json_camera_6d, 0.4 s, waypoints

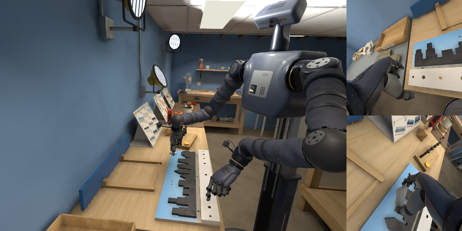R 0 220 1116, -3 100 4, 0 -4 100, 65, tips 13 6 124, 24 85 126, 6 86 125, -10 43 56, -22 42 51. L 178 314 722, -4 96 27, 91 -8 41, 52, tips 15 -1 125, 15 -92 126, 6 -44 74, -10 -40 66, -22 -39 60. Base. Camera 614, 4 -96 -27
{"right": {"position": [0.000, 0.220, 1.116], "rotation": [-0.999, -0.031, -0.006, -0.005, -0.041, 0.999], "gripper": 0.065, "thumb": [0.013, 0.006, 0.124], "index": [0.024, 0.085, 0.126], "middle": [0.006, 0.086, 0.125], "ring": [-0.010, 0.043, 0.056], "little": [-0.022, 0.042, 0.051]}, "left": {"position": [0.178, 0.314, 0.722], "rotation": [-0.415, -0.265, 0.871, 0.909, -0.081, 0.409], "gripper": 0.052, "thumb": [0.015, -0.001, 0.125], "index": [0.015, -0.092, 0.126], "middle": [0.006, -0.044, 0.074], "ring": [-0.010, -0.040, 0.066], "little": [-0.022, -0.039, 0.060]}, "base": [0.000, 0.000, 0.000]}

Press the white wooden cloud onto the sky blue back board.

{"right": {"position": [-0.008, 0.273, 1.007], "rotation": [-0.999, -0.045, 0.023, 0.026, -0.061, 0.998], "gripper": 0.050, "thumb": [0.015, 0.025, 0.123], "index": [0.023, 0.076, 0.126], "middle": [0.006, 0.076, 0.124], "ring": [-0.010, 0.043, 0.055], "little": [-0.021, 0.041, 0.051]}, "left": {"position": [0.178, 0.314, 0.722], "rotation": [-0.415, -0.265, 0.871, 0.909, -0.081, 0.408], "gripper": 0.051, "thumb": [0.015, -0.001, 0.125], "index": [0.015, -0.093, 0.126], "middle": [0.006, -0.044, 0.074], "ring": [-0.010, -0.041, 0.065], "little": [-0.021, -0.039, 0.060]}, "base": [0.000, 0.000, 0.000]}
